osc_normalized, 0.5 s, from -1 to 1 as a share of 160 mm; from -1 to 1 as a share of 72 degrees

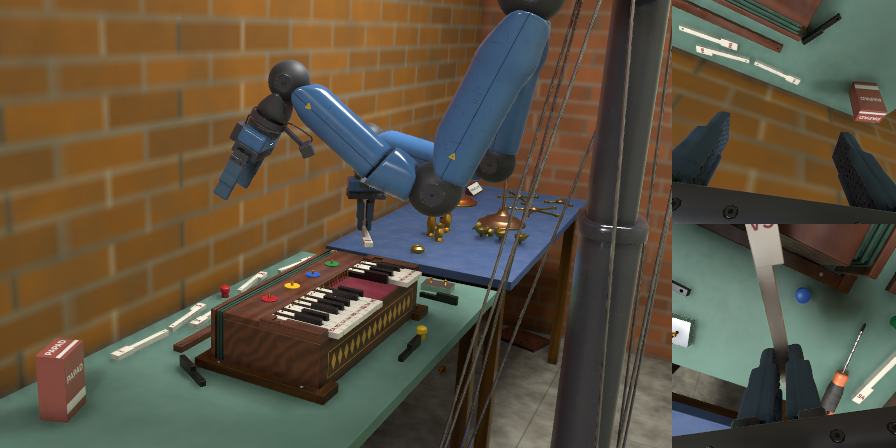R 430 -304 170, 0 -1 -100, 94 33 0, 11. L 584 216 368, 47 0 -88, 0 100 0, 94. Base. Camera 91 1489 677, 22 -94 -27, -97 -24 4

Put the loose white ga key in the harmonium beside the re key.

[-0.021, 0.759, 0.023, -0.002, -0.002, 0.287, 1.00, 0.000, 0.000, 0.000, 0.000, 0.000, 0.000, -1.00, 0.000, 0.000, 0.000]
